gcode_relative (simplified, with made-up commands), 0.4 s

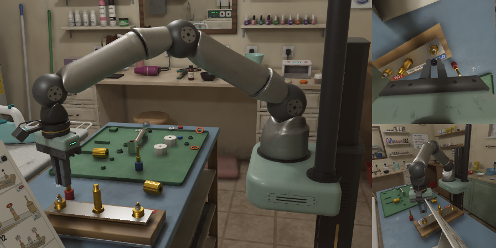R 561 413 112, 0 0 -100, 93 -36 0, 14. Base. Camera 48 1176 538, 24 -92 -32, -97 -24 -3

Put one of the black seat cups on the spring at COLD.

G91 G1 X4.8 Y13.2 Z-4.4 A0.0 B0.0 C0.0 S9.7
